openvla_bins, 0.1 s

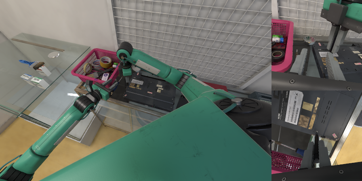R -55 -71 678, -1 58 82, 18 80 -57, 9. L -141 -50 639, 54 -57 62, 84 45 -32, 40. Camera 643, 0 -58 -81

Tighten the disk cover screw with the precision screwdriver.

128 127 126 128 128 128 0 128 128 128 128 128 128 92
